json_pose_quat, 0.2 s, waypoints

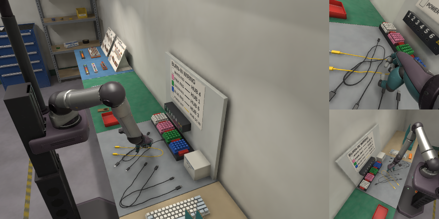R 410 -33 879, -11 15 -98, 75 66 2, 11, tips 18 29 106, 18 65 108, 6 43 74, -10 40 66, -22 39 60. Base. Camera 150 -1076 1838, 31 78 -54, 92 -38 -2
{"arm": {"position": [0.410, -0.033, 0.879], "rotation": [0.083, -0.410, -0.907, -0.046], "gripper": 0.011, "thumb": [0.018, 0.029, 0.106], "index": [0.018, 0.065, 0.108], "middle": [0.006, 0.043, 0.074], "ring": [-0.010, 0.040, 0.066], "little": [-0.022, 0.039, 0.060]}, "base": [0.000, 0.000, 0.000]}

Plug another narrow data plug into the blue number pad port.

{"arm": {"position": [0.383, -0.042, 0.873], "rotation": [0.105, -0.168, -0.980, -0.021], "thumb": [0.018, 0.028, 0.106], "middle": [0.006, 0.044, 0.073], "ring": [-0.010, 0.041, 0.065], "little": [-0.021, 0.040, 0.059]}}
